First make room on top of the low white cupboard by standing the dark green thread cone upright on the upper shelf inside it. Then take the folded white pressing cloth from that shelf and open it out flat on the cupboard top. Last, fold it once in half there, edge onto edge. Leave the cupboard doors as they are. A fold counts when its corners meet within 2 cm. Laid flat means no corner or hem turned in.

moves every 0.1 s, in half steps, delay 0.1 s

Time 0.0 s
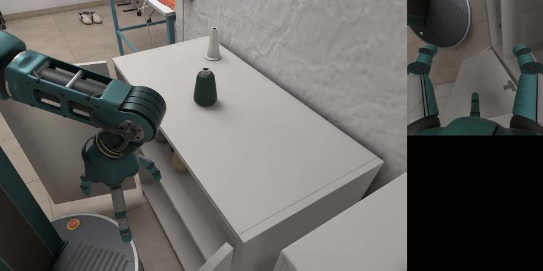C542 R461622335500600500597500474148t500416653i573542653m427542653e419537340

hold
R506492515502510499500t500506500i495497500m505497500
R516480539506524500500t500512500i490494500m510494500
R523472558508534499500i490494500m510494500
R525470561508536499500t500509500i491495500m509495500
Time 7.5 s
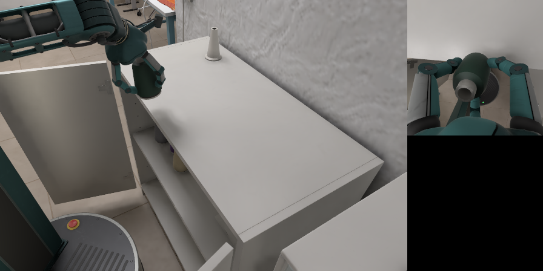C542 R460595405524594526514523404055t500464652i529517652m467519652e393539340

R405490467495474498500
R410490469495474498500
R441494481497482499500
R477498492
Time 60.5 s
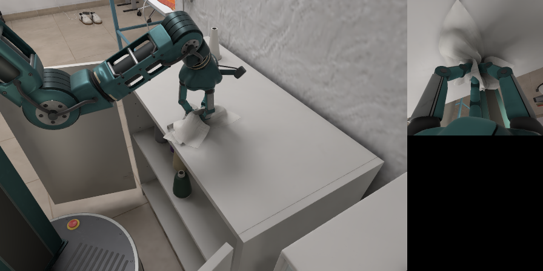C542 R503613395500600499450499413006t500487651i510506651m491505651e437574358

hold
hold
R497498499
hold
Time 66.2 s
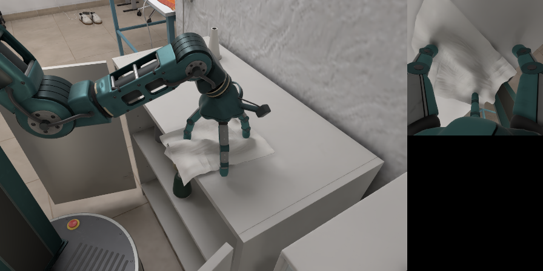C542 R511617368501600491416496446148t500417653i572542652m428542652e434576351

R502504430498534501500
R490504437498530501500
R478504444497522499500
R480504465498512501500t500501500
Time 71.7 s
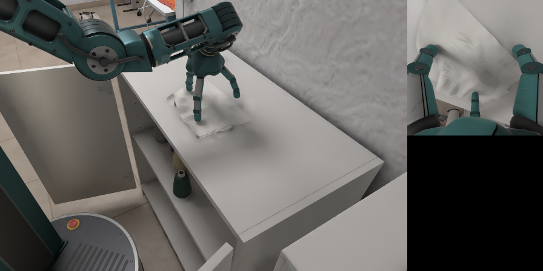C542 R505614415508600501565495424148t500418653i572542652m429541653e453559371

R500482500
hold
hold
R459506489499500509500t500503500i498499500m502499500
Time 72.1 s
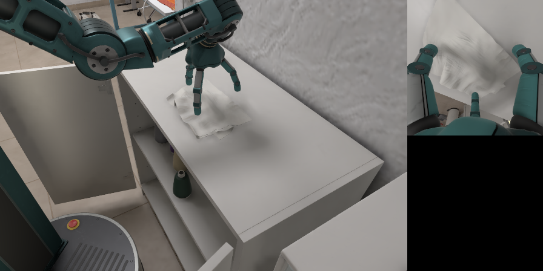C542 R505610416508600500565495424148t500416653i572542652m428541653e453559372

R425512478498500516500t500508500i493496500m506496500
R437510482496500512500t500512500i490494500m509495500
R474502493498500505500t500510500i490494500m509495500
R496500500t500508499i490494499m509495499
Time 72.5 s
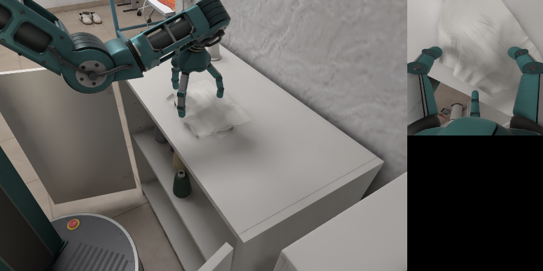C542 R494612413501600499565498424128t500428653i562536653m437536653e447565369

Rt500505499i490494499m509495499
Rt500505500i490494500m509495500
Rt500506500i495497500m504498500
Rt500507500i496498500m504497500
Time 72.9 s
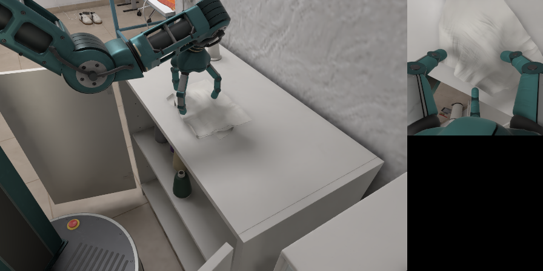C542 R494612413501600499565499424109t500434653i552530652m446531653e447565369

Rt500508500i498499500m504498500
Rt500504501i488493500m511494500
Rt500498500i499500500m501499500
Rt500502500m499500500
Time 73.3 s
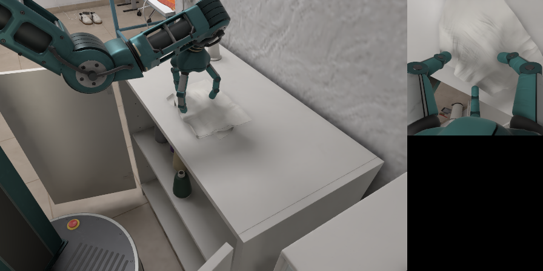C542 R494612413501600499565499424094t500441653i546526652m453527653e447564369

Ri505503500m497502500
Rt500503500
hold
hold
R500514500
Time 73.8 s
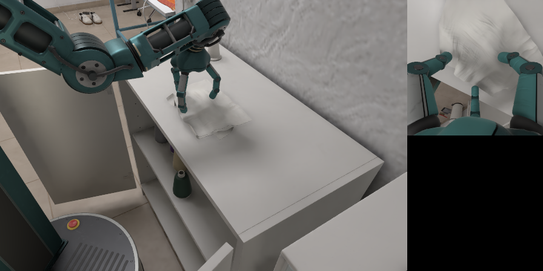C542 R494612413501600499565499424098t500443653i549528652m451528653e447564369

R500526500
R499532498
R502530499
R502520499
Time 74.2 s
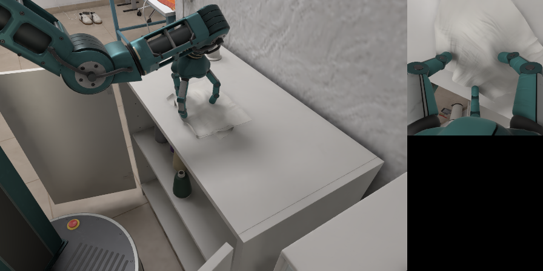C542 R494617413501600499566499424097t500442653i549528652m451528653e447565369

R499512498500500500500
hold
hold
R499510498t500495500i506504501m495503500
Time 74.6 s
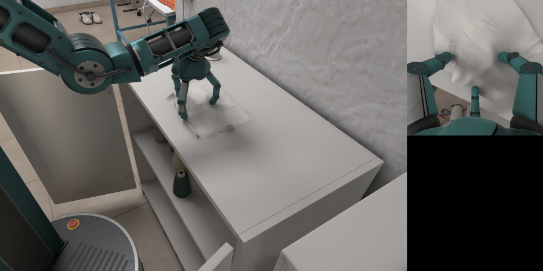C542 R494617413501600500566499424098t500442653i549528652m450529652e447565369

R499506498t500487500i513507501m488507500
Rt500479499i520511499m481511499
Rt500474497i524514497m477514497
R500504500t500478496i524514495m485509499
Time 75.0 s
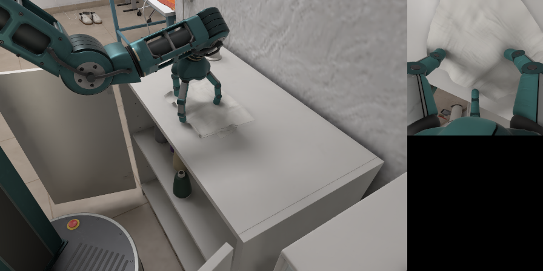C542 R494618413501600500566499424138t500423652i567539652m433539652e447565369

Ri518510495m494503500
Rt500495499i505503499
R498500501t500504502i493496503
R500502500t500507503i490494504
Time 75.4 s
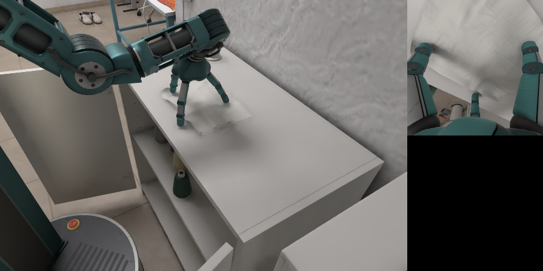C542 R494618413500600499566499424148t500410650i581546649m427542652e447565369

R499504498t500507503i492495503
Rt500506503
R499506498t500506502i497498501
Rt500506502i497498501
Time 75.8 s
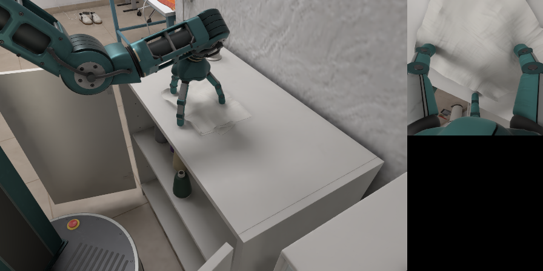C542 R494618413500600500566500425148t500414652i574543652m427542652e447565369

R499504498t500506502
Ri497498501
Rt500505502
Ri498499501
Rt500505502
hold
R504488500497502499500
R512456502497506499500
R521442509497516499500t500501500i500500501
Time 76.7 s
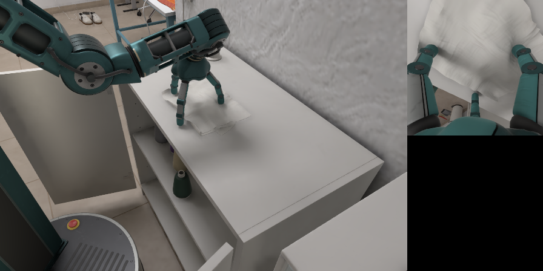C542 R494617413500600500565500424148t500419653i571541653m427542652e447565369

R526458511498526501500t500497499i501501500
R529480514500534500500
R535488516500538500500t500497499
R535492518500538500500
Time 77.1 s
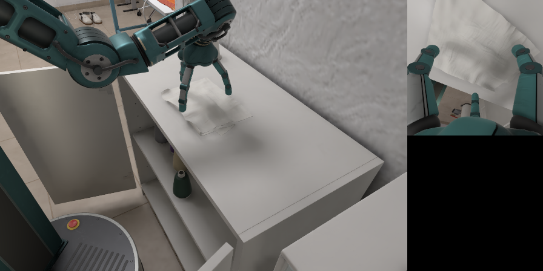C542 R500608415500600499549499413148t500418653i572541653m427542652e451561371

R537492517499538498500
R536492516499538498500
R535490516501536497500
R535490518502536499500
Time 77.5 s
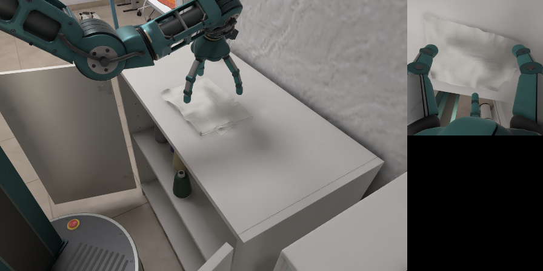C542 R507607418500600498526498403148t500417653i572542653m427542652e453558372

R535490518502538499500
R529492514499530498500
R514498507499514498500
hold
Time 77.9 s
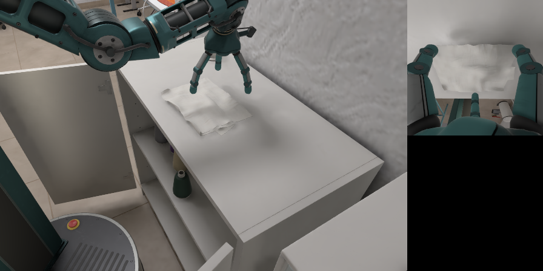C542 R514605422500600499501499400148t500417653i572542653m427542652e456555374

R499500498
hold
hold
R509524505t500503500i499499500m504498501
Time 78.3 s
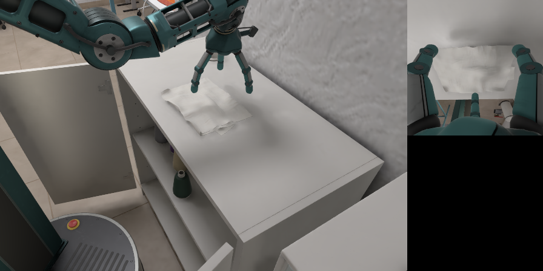C542 R514605422500600499500499400148t500417653i572542653m427542652e456555374

R516544509t500508500i494496500m509495501
R514536507t500512500i491495500m511493501
Rt500510500i491495499m510494500
Rt500507499i492495499m509495499
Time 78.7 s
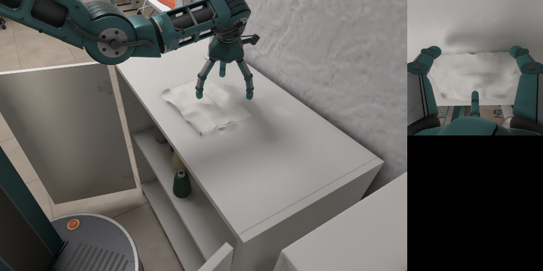C542 R516611423500600498500498400135t500424653i566538653m435538653e458552375

R497500499t500505499i491495499m509495499
Rt500505500i490494500m510494500
Rt500506500i489494500m511494500
Rt500507500i489494500m511494500
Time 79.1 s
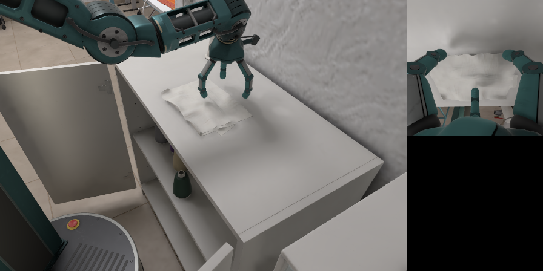C542 R516611423500600499500499400112t500433652i555532652m446531652e458552375

Rt500508500i490494500m510494500
Rt500508500i490494500m511494500
Rt500509500i489494500m510494500
Rt500509500i490494500m510494500
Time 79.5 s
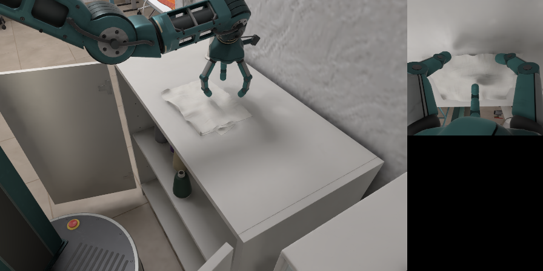C542 R516611423500600499500499400087t500442652i543525652m458524652e458553375

Rt500509500i490494500m510494500
Rt500511500i490494500m510494500
Rt500512500i491495500m504498500
Rt500512500i496497500m504498500
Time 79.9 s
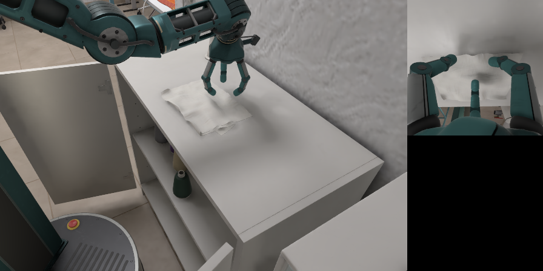C542 R516611423500600499500499400062t500453652i531518652m470517652e458553375

Rt500512500i497498500
Rt500502500i496498499m505497499
Rt500510497i484491494m517490494
Rt500503500i499500500m501500500
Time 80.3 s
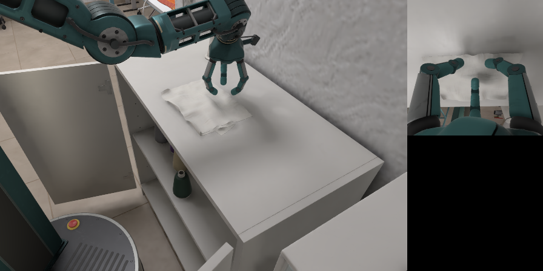C542 R516611423500600499500499400045t500467652i526515652m474515652e458553375

Rt500508498i493496498m506496498
Rt500500502i508504503m492505503
hold
hold
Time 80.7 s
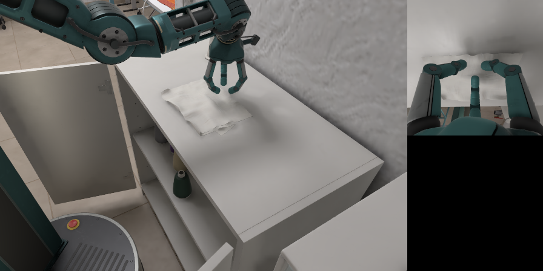C542 R516611423500600499500499400031t500473651i519511651m481511651e458553375

Rt500499500
hold
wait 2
R500514500
R500528500
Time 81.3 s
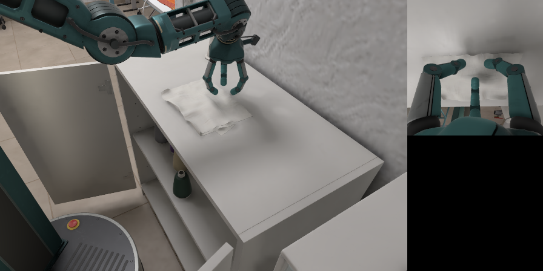C542 R516611423500600499500499400042t500471652i525514652m475514652e458552375

R500536500
R502532499
R500520500
hold
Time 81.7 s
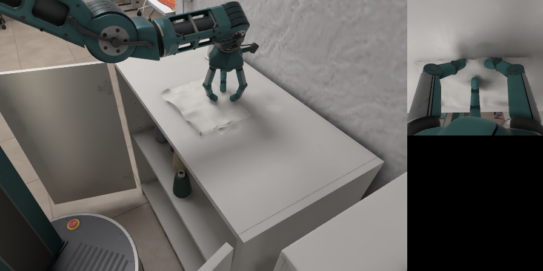C542 R516617423500600499500499400041t500471652i525514652m475514652e458552375

R499508498
hold
Rt500502500i498499500m501499500
Rt500504500i496498500m503498500
hold
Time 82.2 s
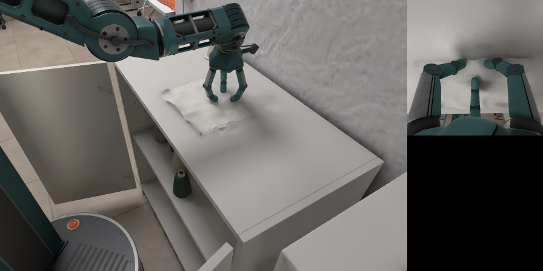C542 R517617423501600499500499400040t500472652i524514652m475514652e459551375

Rt500504500i496498500
Rt500504501i496498500m503498501
Ri496498500
Rt500504501i496498501m503498501
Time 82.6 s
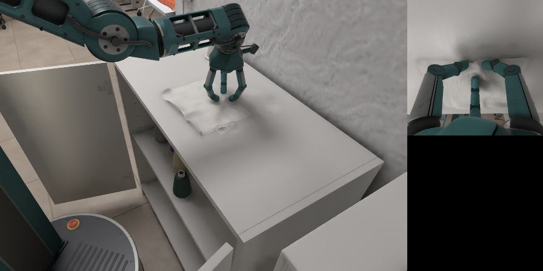C542 R517617423501600499500499400029t500478652i519511652m480512652e459551375

Rt500505500i496498500m504498500
Rt500505500i496497500m504498500
Rt500505500i495497500m504498500
Rt500504500m503498500
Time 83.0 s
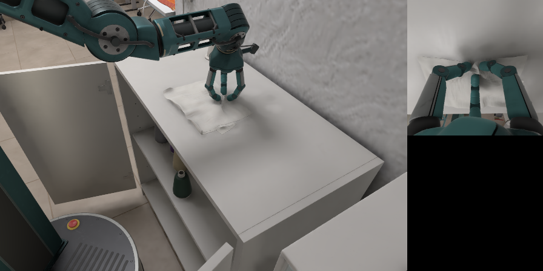C542 R517617423501600499500499400019t500483652i515509652m483510652e459552375

Rt500504500i496498500m503498500
Rt500504500i496498500m503498501
Rt500504500i496498500
Rt500504500i496498500m503498500
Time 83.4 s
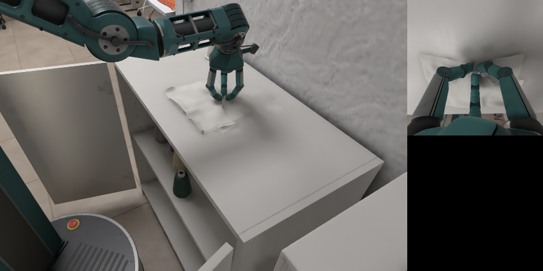C542 R517617423501600499500499400009t500489652i510506652m487507652e459552375

Rt500504500i496498500m504498500
Rt500505500i495497500
Rt500505500i499500500m504498500
Rt500500499m504498500
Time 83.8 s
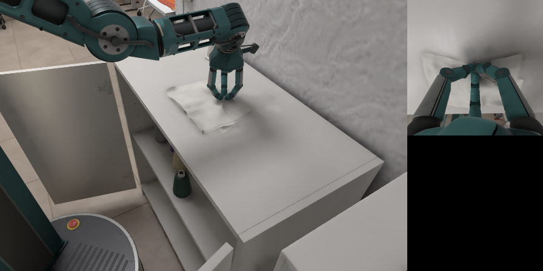C542 R517617423501600499500499400004t500491653i509505653m490506652e459552375

Rt500500499i500500499m505497500
hold
Rt500505498i495497497m503498498
Rt500507497i492495496m505497496
hold
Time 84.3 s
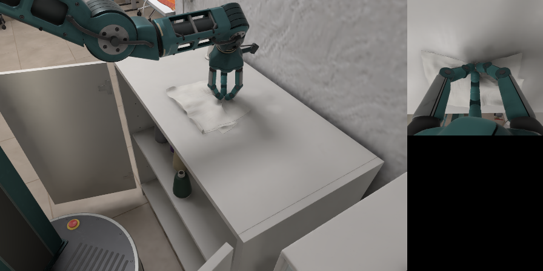C542 R517617423501600499500499400003t500491653i509505653m492505652e459552375

hold
hold
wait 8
R489466494501500502500
R478432489501500504500
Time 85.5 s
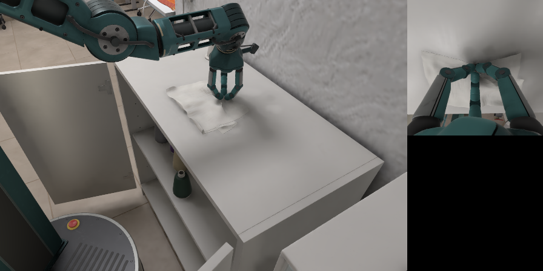C542 R516615423500600499500499400003t500491653i509505653m492505652e458553375

R483440490
R491474495
hold
hold
